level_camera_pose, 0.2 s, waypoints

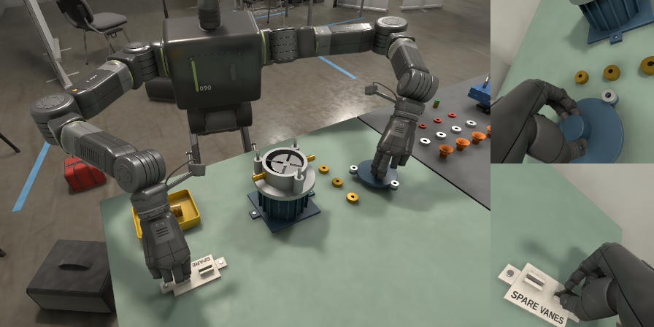R -154 571 346, 0 100 0, 42 0 -91, 0, tips 15 36 125, 16 57 126, 6 43 74, -10 40 66, -21 39 60. L 333 572 632, 0 100 0, 54 0 84, 28, tips 16 -25 124, 24 -68 125, 6 -68 125, -10 -43 56, -22 -42 51. Base. Camera 1417, -3 65 76, 100 5 0
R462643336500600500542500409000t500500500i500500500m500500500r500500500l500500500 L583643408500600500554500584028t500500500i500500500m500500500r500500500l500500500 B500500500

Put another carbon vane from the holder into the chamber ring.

R462643337t500506500i500494500 L583643408500600500554500584013t501477493i498514495m500509496
